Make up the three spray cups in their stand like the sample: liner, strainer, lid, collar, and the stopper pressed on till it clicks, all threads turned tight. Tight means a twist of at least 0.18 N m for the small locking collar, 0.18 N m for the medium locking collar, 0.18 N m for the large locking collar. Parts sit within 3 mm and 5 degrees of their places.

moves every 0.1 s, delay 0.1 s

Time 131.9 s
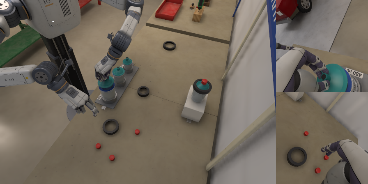C551 R438659356500600500592500461096t515490624i524604625m506605626r491540566l479539559e333615361 L455660403500600500589500546009t515465624i524440626m507442625r490457556l478458551e493610491

hold
L500501500
L501502500500500502500
L501504500500500504500
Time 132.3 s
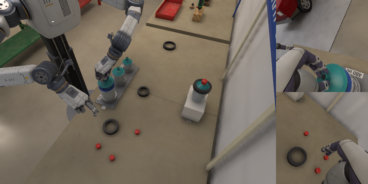C551 R438659355500600500592500461096t515490624i524604625m506605626r491540566l479539559e333615361 L455660403499600500589500546009t515465624i524440626m507442625r490457556l478458551e493611491

L501505500500500504500
L501506500
L500505500
L499505500
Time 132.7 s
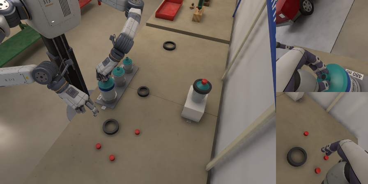C551 R438659355500600500592500461096t515490624i524604625m506605626r491540566l479539559e333615361 L455662403496600500589504546009t515465624i524440626m507442625r490457556l478458551e492613491

L499506500
L500506500
L500506500
L500505500
